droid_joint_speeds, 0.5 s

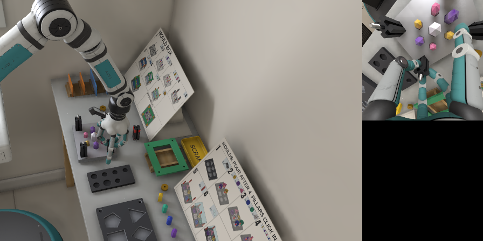R joints -5 45 110 1 32 9, 518 47 71, -11 0 -99, 99 -8 -11, 22, tips 0 -19 146, 96 -31 142, 11 15 146, -11 15 146, -90 -29 145. Torso joints 780. Base. Camera 204 -952 1335, 36 60 -72, 92 -36 15

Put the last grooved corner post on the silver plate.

[0.00, 0.00, 0.00, 0.00, 0.00, 0.00, 0.83, 0.000, -0.038, 0.018, 0.000, 0.000, 0.000, 0.011, 0.030, 0.013, -0.009, 0.028, 0.014, 0.000, 0.000, 0.000, 0.000, 0.000, 0.000, 0.000]
